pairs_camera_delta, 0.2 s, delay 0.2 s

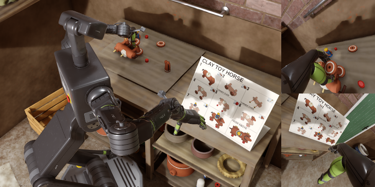R 204 149 1504, 3 72 70, 91 -31 28, 96, tips 15 -12 123, 21 106 124, 4 106 125, -13 107 122, -28 104 102. L -35 -314 2097, 20 58 79, -3 81 -59, 49, tips 14 -15 124, 24 -80 125, 6 -78 125, -10 -42 56, -22 -42 51. Base. Camera 1359, -3 -72 -70

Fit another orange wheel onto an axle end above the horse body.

R: position x=+0 y=+0 z=+0 | L: position x=+2 y=+3 z=+3 rotation rx=-0.1 ry=+1.1 rz=-1.1 grip=-15 thumb thumb_x=+1 thumb_y=-17 thumb_z=-3 index index_x=-1 index_y=+10 index_z=-1 middle middle_x=+0 middle_y=+8 middle_z=-2 ring ring_x=+0 ring_y=+1 ring_z=+1 little little_x=+0 little_y=+0 little_z=+0 | base forward=+0 left=+0 turn_left=+0.0
